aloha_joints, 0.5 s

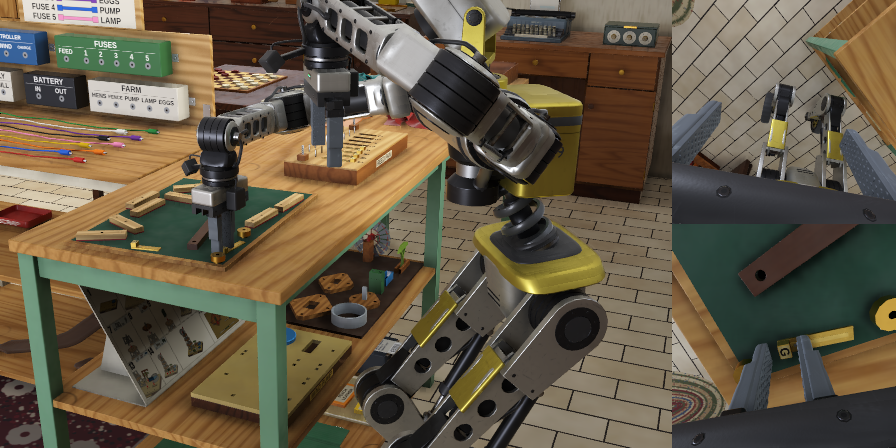R joints 75 30 -78 91 -103 95 100, 472 -116 788, 0 0 -100, -65 -76 0, 25. L joints 125 45 -89 113 124 -103 72, 333 160 1040, 0 0 -100, 0 -100 0, 110. Torso joints 290. Base. Camera 571 1342 1371, -20 -92 -35, -98 21 1
[2.179, 0.792, -1.548, 1.981, 2.156, -1.803, 1.263, 1.00, 1.302, 0.521, -1.354, 1.595, -1.803, 1.657, 1.752, 0.23, 0.290, 0.000, 0.000, 0.000]

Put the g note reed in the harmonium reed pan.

[2.179, 0.792, -1.548, 1.981, 2.156, -1.803, 1.263, 1.00, 1.298, 0.521, -1.355, 1.595, -1.805, 1.655, 1.760, 0.00, 0.290, 0.000, 0.000, 0.000]
